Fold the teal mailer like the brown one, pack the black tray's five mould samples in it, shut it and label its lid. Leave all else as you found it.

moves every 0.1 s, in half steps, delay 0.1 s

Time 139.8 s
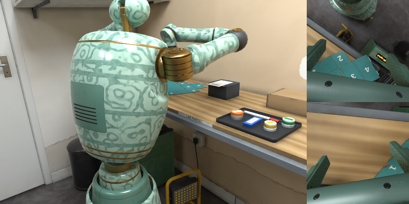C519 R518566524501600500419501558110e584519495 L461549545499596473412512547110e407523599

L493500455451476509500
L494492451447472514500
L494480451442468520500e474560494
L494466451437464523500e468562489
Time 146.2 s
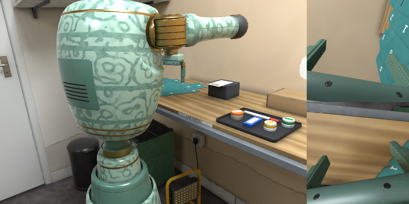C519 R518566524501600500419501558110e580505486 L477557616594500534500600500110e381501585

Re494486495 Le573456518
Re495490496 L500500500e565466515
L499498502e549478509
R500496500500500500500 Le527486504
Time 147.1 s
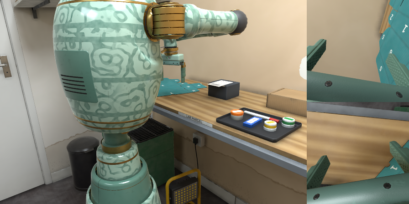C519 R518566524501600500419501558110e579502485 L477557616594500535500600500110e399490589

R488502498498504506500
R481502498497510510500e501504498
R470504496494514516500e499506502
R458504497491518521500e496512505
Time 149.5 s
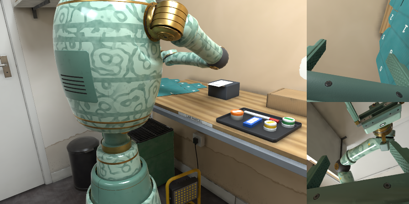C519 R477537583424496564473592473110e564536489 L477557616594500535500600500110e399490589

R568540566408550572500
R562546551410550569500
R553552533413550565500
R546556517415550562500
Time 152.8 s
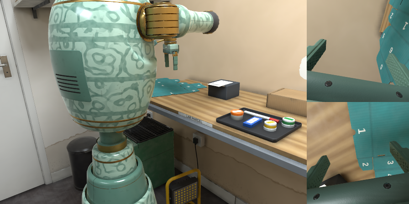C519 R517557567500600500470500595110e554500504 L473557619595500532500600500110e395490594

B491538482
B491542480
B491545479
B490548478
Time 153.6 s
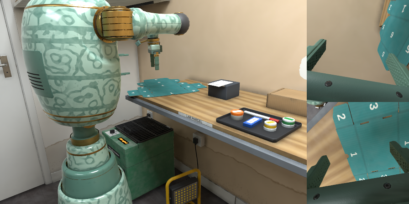C519 R495557575500600500481500598110e527500508 L457557631598500521500600500110e378490614

B491542481
B491538482
B492534484
B494528487
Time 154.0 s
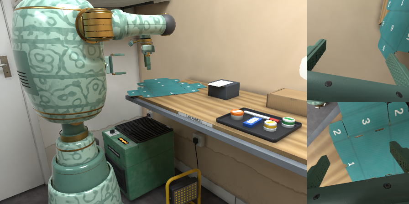C519 R485557580500600500487500599110e513500511 L450557638599500515500600500110e370490626

B495522490
B497515493
B498509496
hold
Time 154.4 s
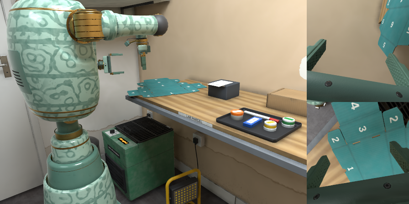C519 R480557583500600500489500599110e505500513 L447557642599500513500600500110e366490633

hold
hold
hold
L493498505502498501500
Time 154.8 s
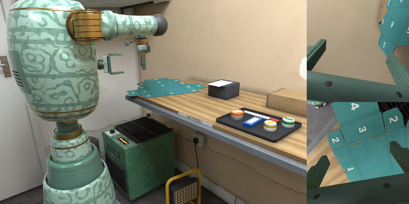C519 R480557583500600500489500599110e504500514 L447557642599500513500600500110e366490633

L487498513503496503500e482498500
L479498522507492504500e469500500
L470500530511490506500e454500499
L461500538511488509500e446498497
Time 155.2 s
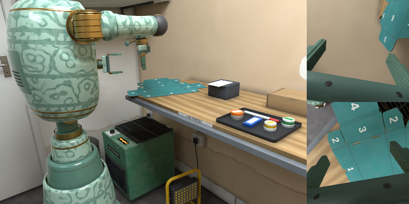C519 R480557583500600500489500599110e504500514 L444557645599502517498600503110e362489633

L452500546512484510500e435500494
L444504547513482513500e424506489
L436506546511480515500e413510483
L429512545510478516500e404520475
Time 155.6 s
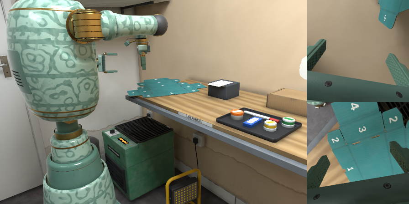C519 R480557583500600500489500599110e504500514 L433557655595508529488599511110e349489632

L426518540509478515500e402528469
L425524532506480515500e401536460
L425532522500480516500e403546451
L430538510496482515500e408558442
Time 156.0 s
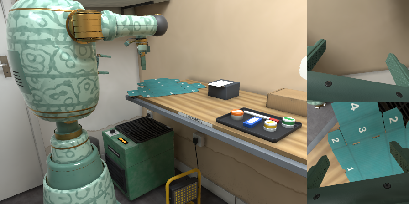C519 R480557583500600500489500599110e504500514 L418562663588517544475596513110e328495625

L437544495494486513500e415570433
L450548482491490511500e426582426
L467550468488494508500e438588421
L486550455486498504500e455598416
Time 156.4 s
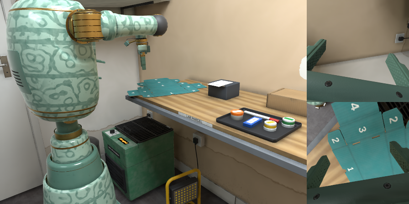C519 R480557583500600500489500599110e504500514 L405572662582527551466594505110e310509612

L503546443484504500500e472602415
L522542432484508494500e489606413
L538532425486512491500e506604414
L553518422489516488500e520600416
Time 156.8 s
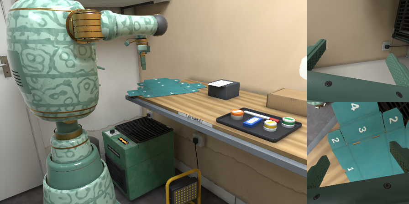C519 R480557583500600500489500599110e504500514 L407581650583531545467594496110e304531594

L562506421490518487500e533594421
L570494421491520482500e544590425
L572484425495520481500e553580429
L571474429499522479500e558568439
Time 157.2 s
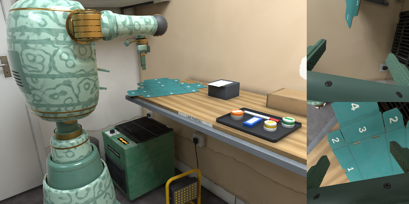C519 R480557583500600500489500599110e504500514 L421583633592524532476597494110e310551577

L566468435501520480500e560558446
L561466441501518480500e558550452
L555466449502516481500e554540459
L546466457503514484500e548530467
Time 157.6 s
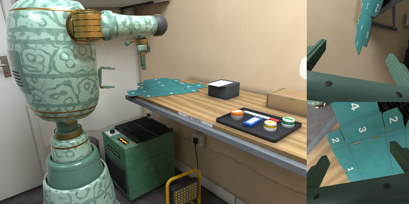C519 R480557583500600500489500599110e504500514 L434576620598510519490599497110e323564565

L536470465503512487500e540522473
L526476475503508490500e531516481
L517484483504504493500e519510487
L508490491501502496500e509504495
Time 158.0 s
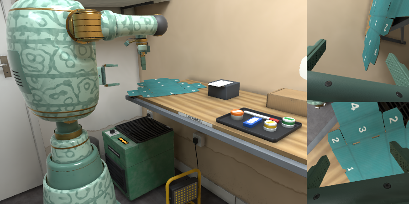C519 R480557583500600500489500599110e504500514 L442571613599501512499600500110e331569559

Le504502498
hold
hold
hold
hold
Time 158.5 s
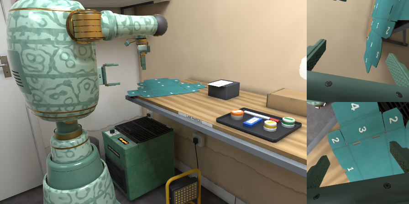C519 R480557583500600500489500599110e504500514 L442570613599500512500600500110e333570558

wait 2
L498502499
hold
L500500500
hold
R500504500
R501532498
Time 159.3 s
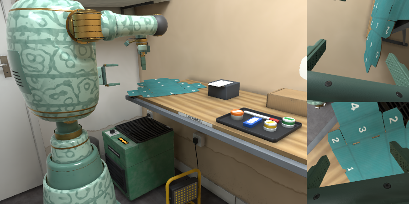C519 R480557583500600500489500599110e504500514 L442570613599500512500600500110e333570558

R501566498
R503600497500502500500
R503618497
R503620497498502499500
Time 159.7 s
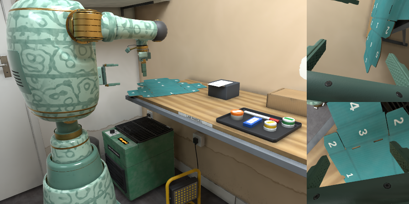C519 R481573583500600500490500600110e503512513 L442570613599500512500600500110e333570558

R501606498
R500582497
R500556497
R500526500
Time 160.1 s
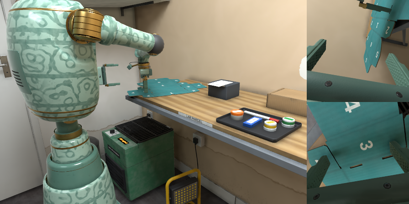C519 R481592583500600499491501600110e499522514 L442570613599500512500600500110e333570558

R500518497
hold
hold
R507514475497486500500
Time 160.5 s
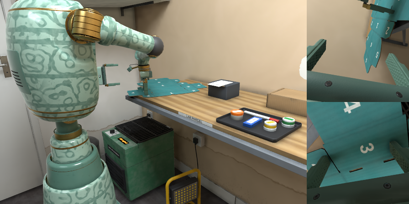C519 R481593583500600501491499600110e499523513 L442570613599500512500600500110e333570558

R517514451496472499500
R526514433496464499500
R530514429496460499500
R533514429496460499500
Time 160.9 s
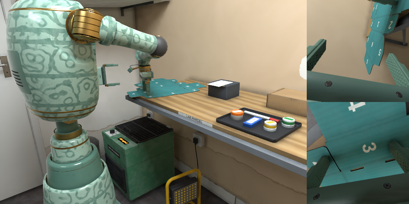C519 R483593576500600502475498597110e505523507 L442570613599500512500600500110e333570558

R535514433496460499500
R535514435496462499500
R534514443496466499500
R525514461496478499500
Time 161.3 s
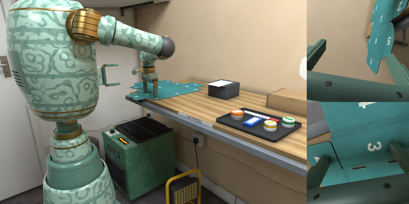C519 R491593563499600502447498585110e512523492 L442570613599500512500600500110e333570558

hold
hold
hold
R507486495497498497500 L505518504500502500472
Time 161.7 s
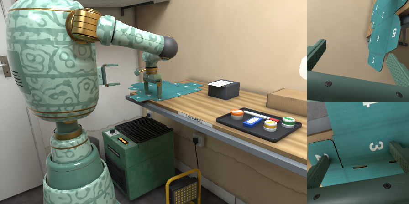C519 R492593560499600502442498582110e513523490 L442570613599500512500600500110e333570558

R514462501501498498473 L508538509500504500460
R527458524520504504500 L508546512501506498460
R540476543539508509464 L504548511503506500460
R551492552548508511500 L504550508502504501500
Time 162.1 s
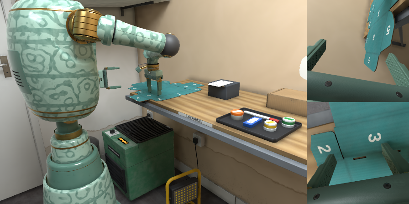C519 R496588562498600507443493582083e515521488 L443577615600500509500600500110e336571559

R557496554552508512474 L505554507499504502500
R558494555552510512500 L503562505499502502460
R558492555554510510477 L502564501500500500465
R557494554554510510500 L500542500
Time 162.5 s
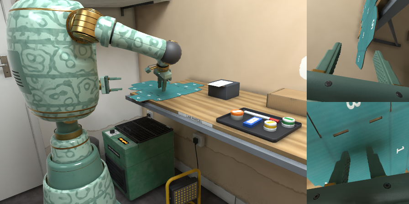C519 R507586573491590542450460577030e515527478 L444588616600500506500600500058e342573559

R551498552551510511495 L500516500
R535516542536508506500
R517534530520504504500
R504540517510502500500
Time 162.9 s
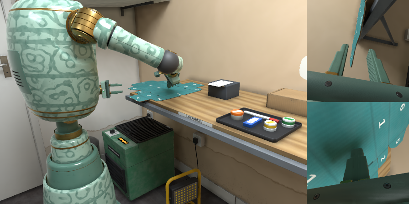C519 R517588585489570570459432561000e510537475 L444594617600500507500600500035e345574558

R499534507
R497522500
R498520499
hold
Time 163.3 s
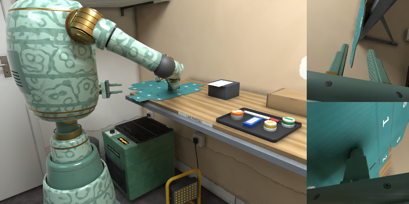C519 R518591586489567573460430559000e509539476 L444594616600500506500600501035e345574558

L502500501
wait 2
L503500503
hold
L503502503
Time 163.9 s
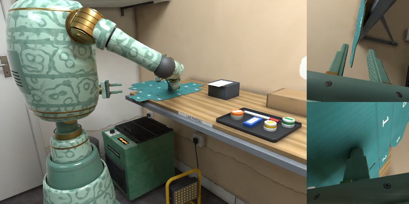C519 R518591586489567573460429558000e509540476 L444594616600500507500600500035e345574559

hold
hold
hold
L539500503
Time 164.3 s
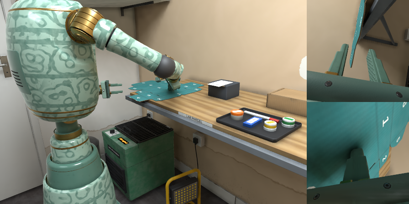C519 R518591586489567573460429559000e509540476 L444594617600500507500600500035e345574559

L576500505
L599500506
L599500506
L594500505
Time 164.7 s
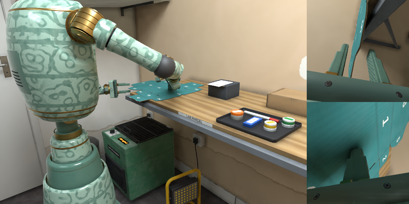C519 R518591586489567573460429559000e509540476 L462594618600499507501600500035e359576563

L581500505
L549502504
L517502501499500502465
hold
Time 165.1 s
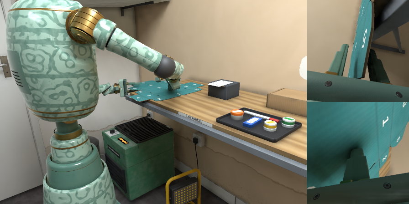C519 R518591586489567573460429559000e509540476 L473594618600500507500600500035e368575566

hold
L500500503
L500498503502500501500
L500488503509500505500
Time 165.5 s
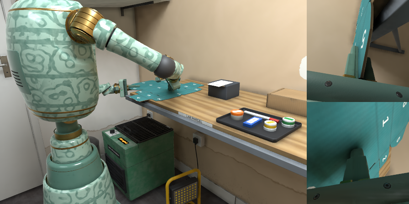C519 R518591586489567573460429558000e509540476 L473594618600500507500600501002e367575566

L502476501517500511500
L505454497531500523500e461496525
L509434492544502531500e458492535
L515420481551502532500e482494522
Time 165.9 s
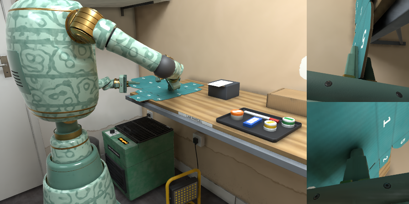C519 R518591586489567573460429559000e509540476 L474585617599514509484596522002e360575570

L519420474551502532500e518502494
L524426468550502533500e546506476
L528432463550502533500e561504473
L531440459549502532500e568498471
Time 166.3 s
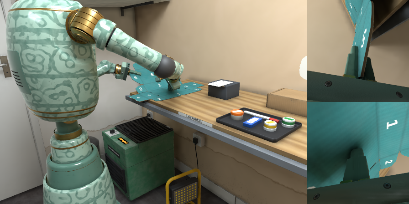C519 R518591586489567574460429558000e509540476 L477571611593532516464577553002e365575568

L535446454550502533500
L540454448550500533500
L541462443550500533500e569488482
L544470440550502533500e561484495
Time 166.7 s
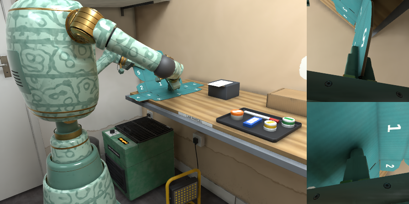C519 R518591586489567574460429558000e508540476 L484561601583546532449541576002e380574561

L546478437550502533500e559482507
L546488434550502533500e561478511
L547498433550502533500e563474515
L546506434550502533500e564468514
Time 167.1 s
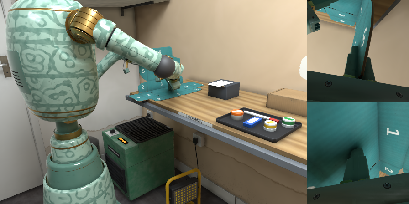C519 R518591586489567574460429558000e508540476 L494558586569549553444490582002e395569562

L544512437550502533500e563466508
L536516450541502529500e553470505
R501516496 L528514463530502520500e540476505
R511498483 L515508481515504510500e521486506
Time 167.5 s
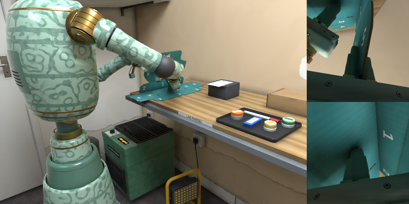C519 R518591586489567574460429558000e508540476 L501560576559545567448458574002e405564563

R524472465497500500500 L507502495
R539446439506500508500 L494496513492502494500
R551424423520498514500 L480490528476500485500
R550422414526498519500 L468486546461500475500
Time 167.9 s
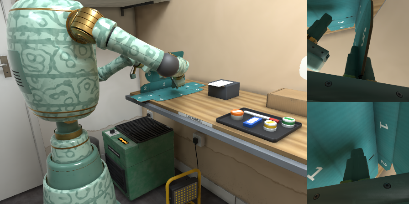C519 R524583577487564575463426556000e511537469 L501560576561546565449459576002e407563564

R541426415526498519524 L458486561451498468500
R519442420520490519500 L453492570447498464500
R497460428513482521533 L453500573445498466500
R481472438509480520500 L456512570445498466500
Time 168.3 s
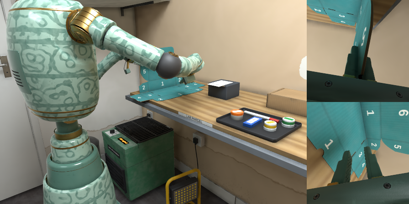C519 R531570558473548583472413541045e511534448 L492557591575550544445508583002e390569573

R476480447506480518500 L454520568445498463500
R483488468 L455530564447498464500
R493494486502494504500 L458538561445498466500
L463548555445498466500
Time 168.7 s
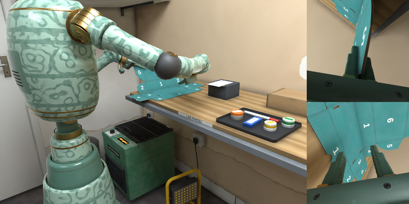C519 R528567550463544582475410537045e510533444 L483562603586544527452549573002e375572579

L467556550444498464500
L470562543444500464500
L475564534445502466500
L483552524458500473500
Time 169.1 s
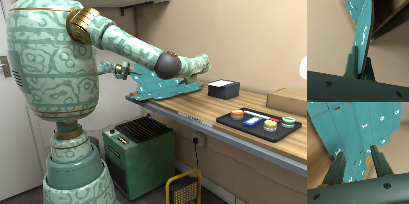C519 R528567550462543582475410536045e510533444 L477574613596526513471584545002e356570585

L488536518471498484500
L494518508485500493500
hold
hold
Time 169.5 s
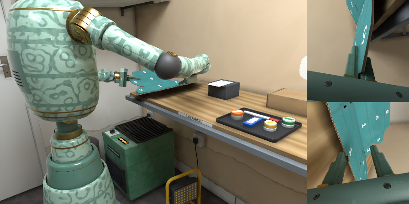C519 R528567550462543582475410536045e510533444 L474580617598517509481594529002e350564595

hold
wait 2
L500500497
L498498496
L498498496
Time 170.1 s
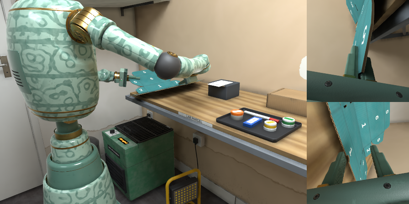C519 R528567550462543582475410536045e510533444 L474580617598517509481594529002e350564595

hold
hold
hold
R497528503508500506500
